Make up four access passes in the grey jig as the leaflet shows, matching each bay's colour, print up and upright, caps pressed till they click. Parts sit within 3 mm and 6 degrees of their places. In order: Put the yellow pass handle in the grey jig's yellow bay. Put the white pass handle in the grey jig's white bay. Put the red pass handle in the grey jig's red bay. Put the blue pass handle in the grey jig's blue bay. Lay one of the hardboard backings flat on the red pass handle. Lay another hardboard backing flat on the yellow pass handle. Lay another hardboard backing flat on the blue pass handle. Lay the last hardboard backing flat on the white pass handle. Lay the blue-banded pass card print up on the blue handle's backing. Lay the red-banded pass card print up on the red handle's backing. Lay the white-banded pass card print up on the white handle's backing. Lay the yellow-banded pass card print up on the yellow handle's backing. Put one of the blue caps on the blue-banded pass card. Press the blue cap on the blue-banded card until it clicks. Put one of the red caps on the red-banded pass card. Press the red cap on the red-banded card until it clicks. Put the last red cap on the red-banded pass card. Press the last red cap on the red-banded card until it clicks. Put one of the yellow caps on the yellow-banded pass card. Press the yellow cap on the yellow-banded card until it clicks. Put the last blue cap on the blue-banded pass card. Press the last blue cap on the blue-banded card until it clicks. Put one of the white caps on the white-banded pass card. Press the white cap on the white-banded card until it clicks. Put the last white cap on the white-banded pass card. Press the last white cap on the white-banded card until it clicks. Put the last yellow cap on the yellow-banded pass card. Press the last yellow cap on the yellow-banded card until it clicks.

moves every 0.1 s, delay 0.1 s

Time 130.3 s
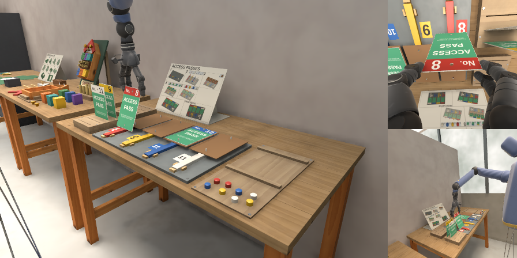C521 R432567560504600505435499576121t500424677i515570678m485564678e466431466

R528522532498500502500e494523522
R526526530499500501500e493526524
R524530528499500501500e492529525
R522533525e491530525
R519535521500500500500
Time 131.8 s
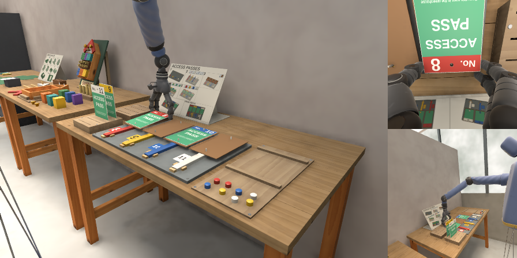C521 R457603588496600496435500576121t500424677i515570678m485565678e454465494

hold
hold
R499500500
R499501499t500502501i500496501
R499501499t500501500i500499500
Rt500499500i500501500m500501500
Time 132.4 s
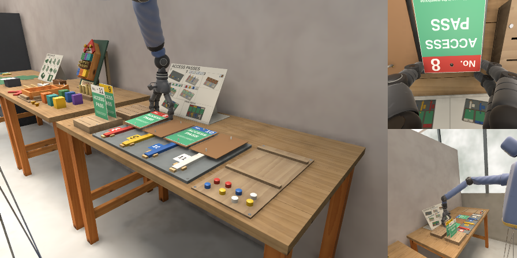C521 R457604587496600496435500576121t500424677i515570678m485565678e454465494

Rt500498500i500502500m500502500
Rt500497500i500504500m500504500
Rt500496500i500505500m500505500
Rt500495500i500506500m500513500
Rt500497500m500510500
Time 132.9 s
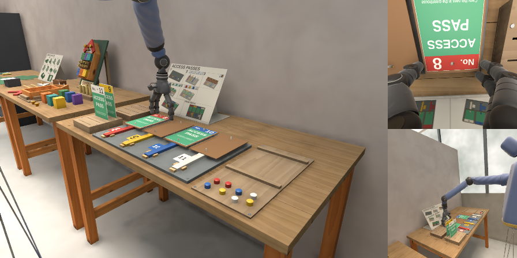C521 R457604587496600496435500576128t500420676i515574678m485568678e454465494

Rt500499500
Rt500501500
hold
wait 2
R499491500
R498482500t500497500i500503500m500503499
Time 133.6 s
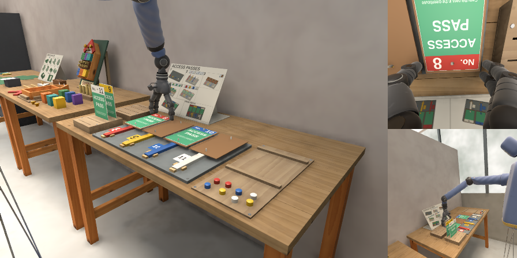C521 R457604587496600496435500576137t500418676i515578678m485578678e454464494

R496471497501500499500t500498500m500503499
R493464492502500498500t500500501m500503500
R485462484504500497500t500501500
R477464476506500495500
R473465471507500494500
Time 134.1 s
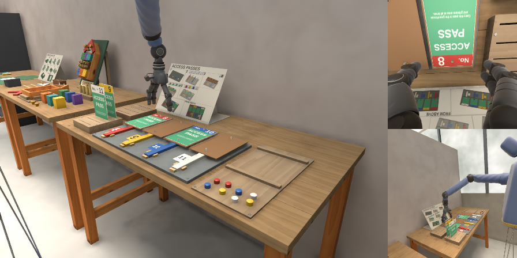C521 R454590584499600500435499576142t500417677i515581678m485581678e459454486

R471464469507500493500e515470467
R470464470507500493500e510469471
R470465470507500493500e508472473
R470465469507500493500e506475475
R471465469507500493500e503474478
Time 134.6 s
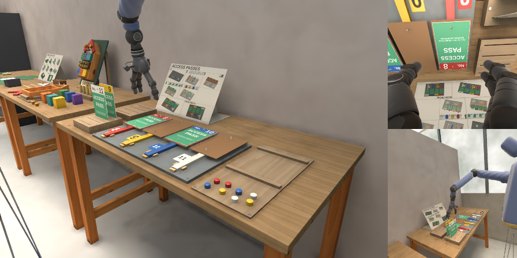C521 R440571568513598515434497575142t500417676i515581678m485581678e467437467

R471466470507500493500e500475482
R471468473506499494500e497475486
R468474482505499495500e493479497
R465482492503500496500e488485512
R458491505501500498500e481493529
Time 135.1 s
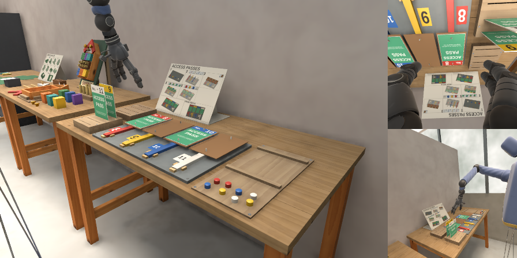C521 R425554553524593528433495574142t500417676i515581678m485581678e466422459

R453498515e476496539
R449501519e472499543
R449501520e470501543
R449501519e469502542
R450501520e469503540
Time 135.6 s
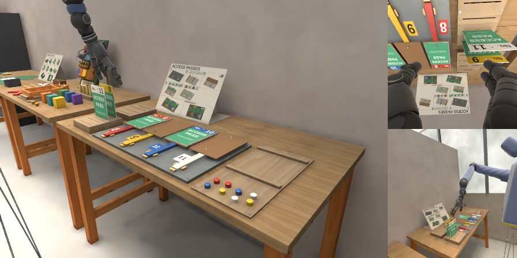C521 R401553560526592529433495574142t500417676i515581678m485581678e452419480

R456505520e471508537
R464508520e475511531
R474509516e483510522
R484507511
R492503505501500500500
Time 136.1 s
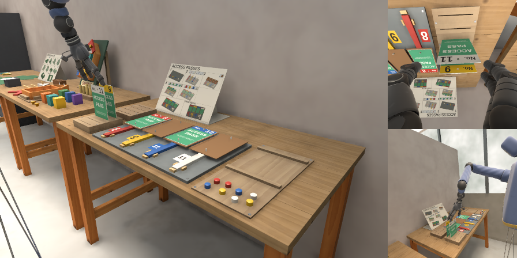C521 R380556570526592528434496575142t500417676i515581678m485581678e436421498

hold
hold
hold
hold
R501504503
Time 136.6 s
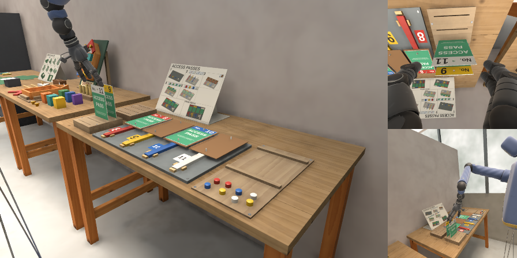C521 R378557571526592529433495575142t500417676i515581678m485581678e434422500

R502510506
R504515509501500499500
R504517509
R503516508501500499500
R502511506501500499500
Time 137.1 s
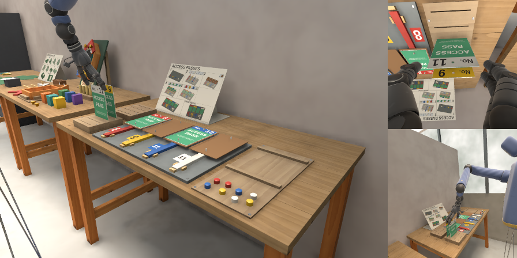C521 R380563575527592530433495574142t500417676i515581678m485581678e435427502

R500505503
hold
R499499500501500500500
Rt500505500i500494500m500496500
Rt500513500i500487500m500488500
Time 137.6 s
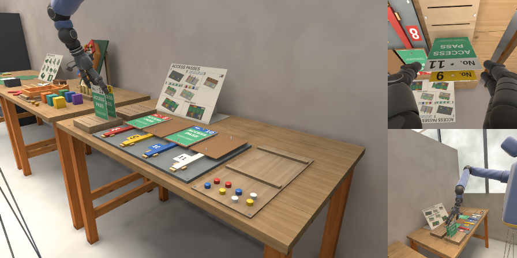C521 R381566577527591531433495574142t500417676i515581678m485581678e435430503

R498499500i500487500m500488500
Rt500509500i500494500m500489500
Rt500496501i500497501m500501500
Rt500497501m500503500
Rt500499501i500492501m500500501
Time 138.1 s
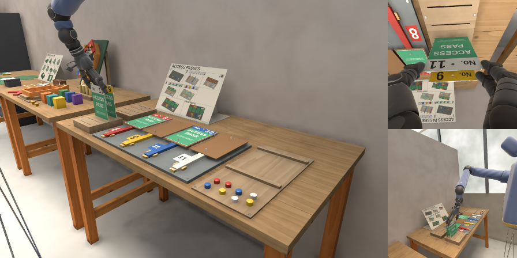C521 R381566577527591531434494574122t500426676i515573677m485568678e435430503

Rt500504500m500498500
Rm500497500
Rt500505501
Rt500504501
hold
R498493500
R498486500e500490496
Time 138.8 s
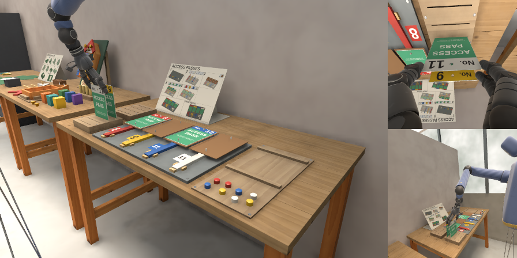C521 R381566577527591531434494574123t500424677i515570678m485568678e435430503

R499478500e500485493
R499475499e500484492
R499478500
R499484500
R499491501
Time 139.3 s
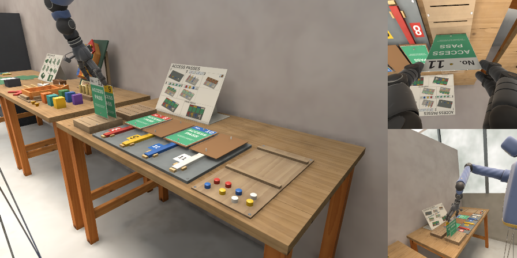C521 R381556576527591531433494574123t500424677i515570678m485568678e435422500

hold
hold
hold
hold
R505499493
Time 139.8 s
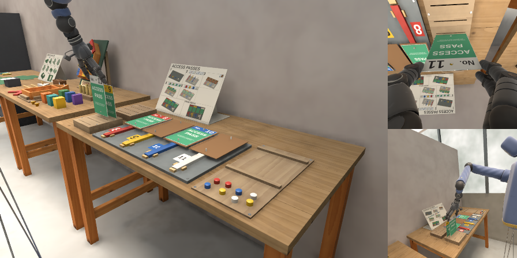C521 R381555577527591531433494574123t500424677i515570678m485568678e435421499

R512499486
R522499477499500501500
R529499470e531499468
R535499464499500501500e534497461
R537499461e536498456
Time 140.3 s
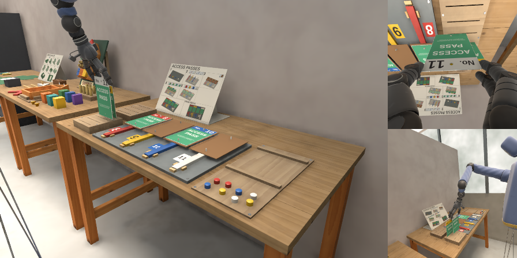C521 R392555566526592531433494574123t500424677i515570678m485568678e444421490

R539499460498500501500e537500451
R539499460e535502450
R538499461498500501500e533504448
R538499461e531504445
R538499460498500501500e529505442
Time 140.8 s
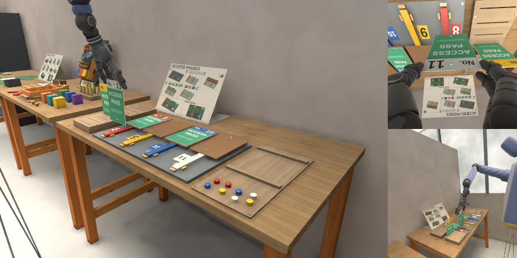C521 R416555542524593529433494574123t500424677i515570678m485568678e466420458

R538499460e527506440
R538499461498501501500e524508439
R538499461e521509437
R538499461498500501500e518510435
R539499460e515510434
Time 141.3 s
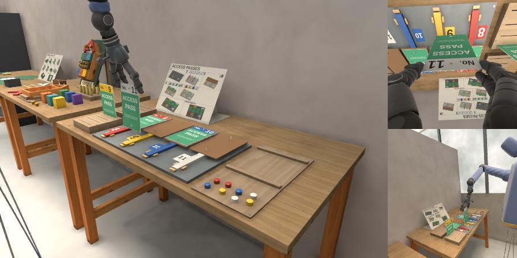C521 R436555523523594527434495575123t500424677i515570678m485568678e476422432

R539498460498500500500e512511433
R538499460e509513433
R538499461499501501500e505516433
R538498461498501501500e502514435
R538499461e499516437
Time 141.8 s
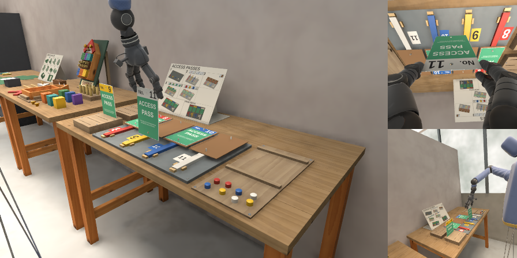C521 R458555501521595525434495575123t500424677i515570678m485568678e482428396

R539499461498500500500e496516439
R539499460e493517441
R538498461499500501500e492526441
R538499461498501501500e493540442
R537500462e492543449
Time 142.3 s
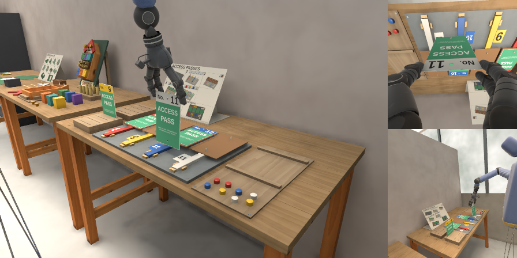C521 R479555480518596523433495574123t500424677i515570678m485568678e480437363

R534501467498501500500e491528462
R530502476497500501500e494512480
R524508491494500504500e503502506
R522513504492501506500e510495527
R525514519492501506500e515493544
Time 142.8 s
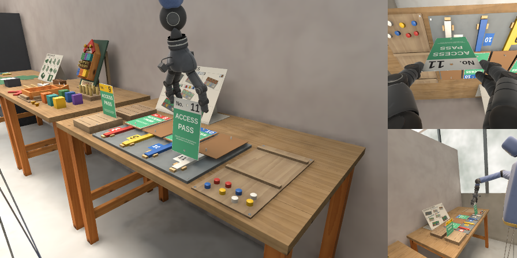C521 R496558467513598516434496575123t500424677i515570678m485568678e477449348

R530510528493501505500e516494552
R531509533495500504500e514494555
R531510534496500503500
R531512534496500502500
R531516535497500502500
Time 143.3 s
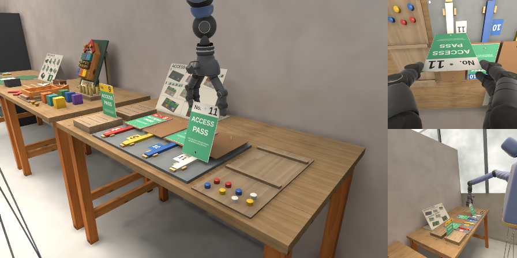C521 R513566483504600506435498576123t500424677i515570678m485568678e484446375

R530521533498500502500e507509554
R528526531498500501500
R525529529498500500500
R522533525499500500500
R519535521
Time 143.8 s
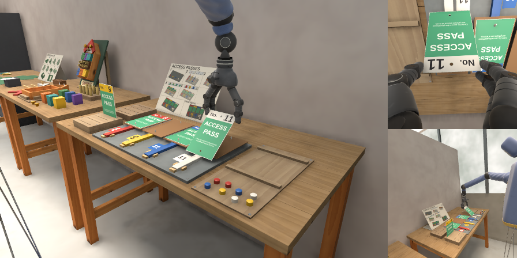C521 R530582501498600500434499576123t500424677i515570678m485568678e488454409

R517535518500500499500
R514532515499500500500e498523538
R510528513499500500500e497522535
R508521511499500500500e497523528
R506515508498500500500e497523525
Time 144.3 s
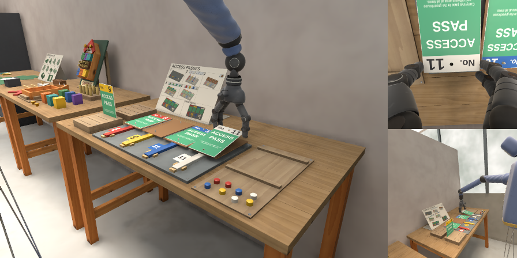C521 R537597509497600498434499575123t500424677i515570678m485568678e487463424

R505511506498500500500e496524522
R504508506499500500500e497521518
R502505502
hold
R498498500
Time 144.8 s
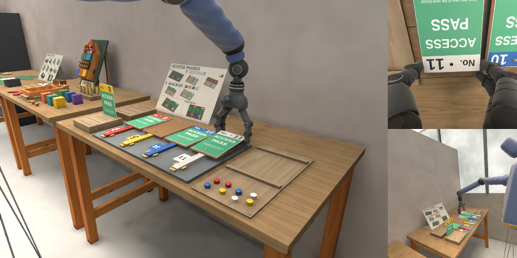C521 R540603511495600496434500576123t500424677i515570678m485568678e486471432

hold
hold
hold
R498499500
R498500500t500503500i500496501
R498500500t500501500i500499500
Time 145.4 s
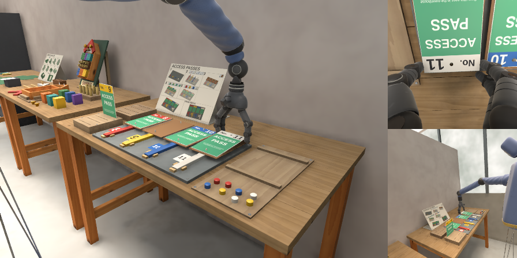C521 R540603512496600496434500575123t500424677i515570678m485568678e486471432

Rt500499500i500501500m500501500
Rt500498500i500502500m500503500
Rt500496500i500503500m500504500
Rt500496500i500505500m500505500
Rt500498500i500506500m500507500
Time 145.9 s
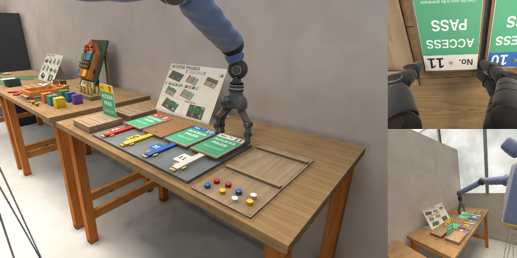C521 R540604512496600496434500576129t500421676i515573678m485571679e486472432

Rt500501500
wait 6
Ri500501500
R498497500i500501501
hold
R498498500
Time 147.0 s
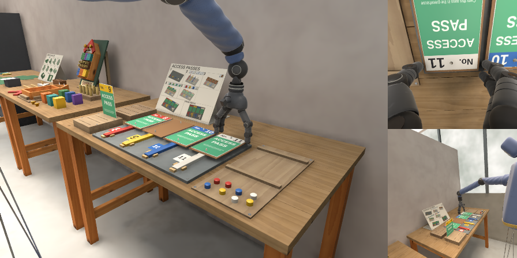C521 R540603512496600496434500576134t500421676i515577678m485577679e486472432

hold
R498497500
R498490500i500502499
R498482500t500497500i500506499m500504499
R494473501i500504499
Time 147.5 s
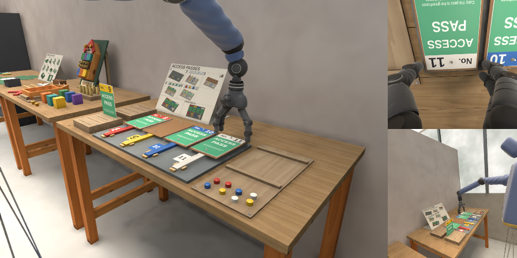C521 R540601512496600496434500576135t500421676i515578679m485577679e486471432

R488468503501500500500i500502500
R477470509502500499500m500502500
R465477514503500497500
R457480516503500496500e502489485
R452480518504500497500e501487487
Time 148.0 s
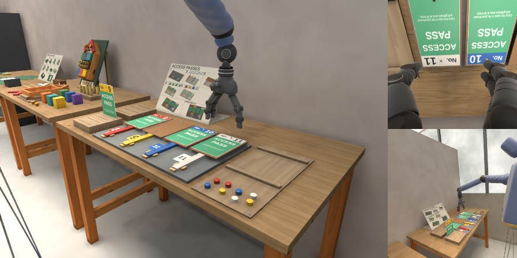C521 R528588516500600500435500576141t500418676i515581678m485581678e487463424

R451479519505500497500
R451480518504500497500
R452479518504500497500
R452479518505500497500
R451479518505500496500e499492500
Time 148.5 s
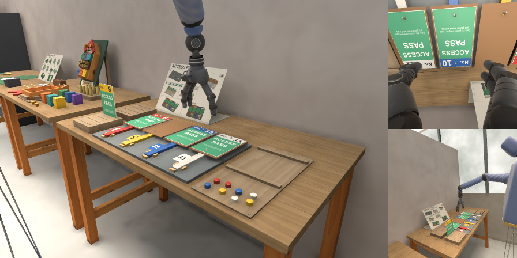C521 R503577526507599508435499576141t500418676i515581678m485581678e487456418

R451480518504500496500e498490506
R451480519504499497500e497491511
R452480519504499497500e497492512
R452480519504500497500e497493514
R451480518505500497500e496493517
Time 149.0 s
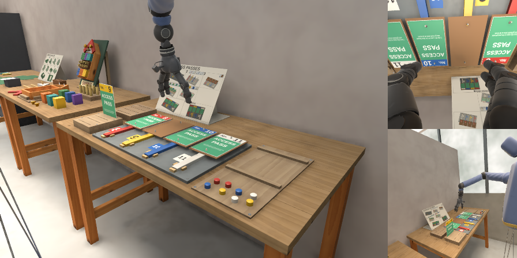C521 R477567536515598516434498575141t500418676i515581678m485581678e486450421

R451480518505500496500e495491519
R451480519504499496500e493490525
R452480519504499496500e492490527
R451480519504500497500e491489528
R451482519504500497500e488489533
